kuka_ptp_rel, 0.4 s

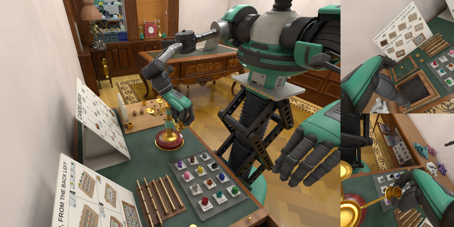R joints 81 7 -87 54 117 -83 -89, 469 57 196, 0 -1 -100, -68 74 -1, 22, tips 14 28 124, 24 66 125, 6 66 124, -10 41 63, -21 40 57. L joints 121 107 -110 123 76 -66 18, 395 430 314, 0 1 -100, -100 0 0, 96, tips 15 12 123, 21 -106 124, 4 -106 125, -13 -107 122, -28 -104 102. Torso joints 342. Base. Camera 734 544 579, -34 -77 -53, -91 41 0

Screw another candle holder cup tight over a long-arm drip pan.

R: PTP_REL {A1 3.65, A2 14.92, A3 -7.21, A4 27.18, A5 -15.86, A6 30.13, A7 53.05}
R: GRIP(7.5)
R: SET_thumb({thumb_x -0.1, thumb_y 1.3, thumb_z -0.1})
R: SET_index({index_x -0.1, index_y -1.4, index_z 0.1})
R: SET_middle({middle_x 0.3, middle_y -1.8, middle_z 0.1})
R: SET_ring({ring_x 0.1, ring_y -0.1, ring_z -3.1})
R: SET_little({little_x 0.2, little_y 0.5, little_z -1.6})
L: PTP_REL {A1 0.04, A2 -0.03, A3 0.05, A4 -0.12, A5 0.11, A6 -0.04, A7 -0.11}
